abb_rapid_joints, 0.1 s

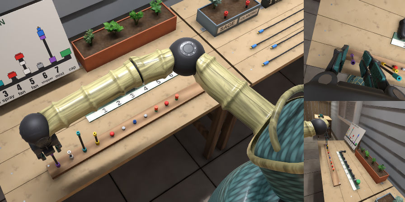R joints 103 -17 83 80 89 82 -90, 599 449 140, 25 3 -97, 13 -99 0, 43. Torso joints 566. Camera -13 351 1159, 51 -25 -82, -44 -90 0
MoveAbsJ [103.0,-16.8,83.5,79.8,89.2,81.8,-90.3], vmax, fine, tool0;
g_MoveTo 43.1;
Set_torso [565.8];

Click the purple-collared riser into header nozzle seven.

MoveAbsJ [102.9,-16.8,83.4,79.8,89.2,81.7,-90.3], vmax, fine, tool0;
g_MoveTo 32.1;
